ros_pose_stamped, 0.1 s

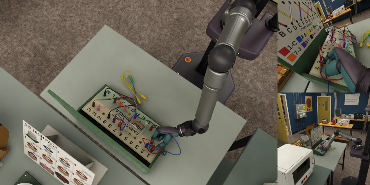R 749 24 948, 89 -1 -45, -1 -100 0, 0, tips 14 36 124, 16 57 125, 7 44 65, -10 41 57, -21 40 52. Base. Camera 913 64 2192, -25 -20 -95, -60 80 -1
pose: {position: {x: 0.7492, y: 0.0242, z: 0.9477}, orientation: {x: 0.852, y: -0.006, z: 0.524, w: 0.003}}
gripper: {position: 0.0000}
thumb: {thumb_x: 0.0142, thumb_y: 0.0358, thumb_z: 0.1243}
index: {index_x: 0.0159, index_y: 0.0572, index_z: 0.1251}
middle: {middle_x: 0.0067, middle_y: 0.0440, middle_z: 0.0650}
ring: {ring_x: -0.0096, ring_y: 0.0407, ring_z: 0.0572}
little: {little_x: -0.0212, little_y: 0.0399, little_z: 0.0521}
base: {forward: 0.0000, left: 0.0000, turn_left: 0.000}

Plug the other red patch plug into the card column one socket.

pose: {position: {x: 0.7480, y: 0.0245, z: 0.9529}, orientation: {x: 0.852, y: -0.006, z: 0.523, w: 0.003}}
gripper: {position: 0.0004}
thumb: {thumb_x: 0.0174, thumb_y: 0.0585, thumb_z: 0.1144}
index: {index_x: 0.0203, index_y: 0.0357, index_z: 0.1154}
middle: {middle_x: 0.0067, middle_y: 0.0450, middle_z: 0.0630}
ring: {ring_x: -0.0106, ring_y: 0.0417, ring_z: 0.0562}
little: {little_x: -0.0212, little_y: 0.0409, little_z: 0.0510}
base: {forward: -0.0001, left: 0.0000, turn_left: 0.000}
